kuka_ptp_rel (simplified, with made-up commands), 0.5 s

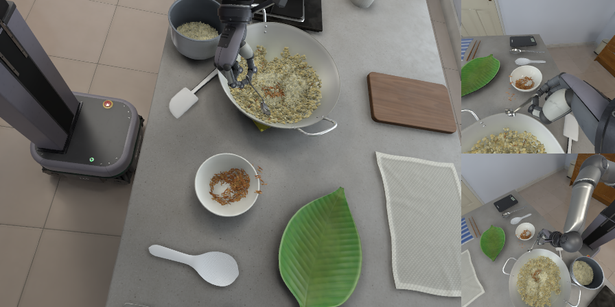R joints 117 15 45 68 92 90 6, 625 -195 212, 60 -24 -76, -59 -78 -22, 0, tips 15 32 91, 16 42 91, 5 38 52, -8 37 47. Torso joints 816. Camera 548 -543 682, 11 37 -92, 98 9 15

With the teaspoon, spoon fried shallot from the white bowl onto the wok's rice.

PTP_REL {A1 -1.08, A2 10.24, A3 -6.47, A4 6.66, A5 -2.22, A6 -1.65, A7 12.91}
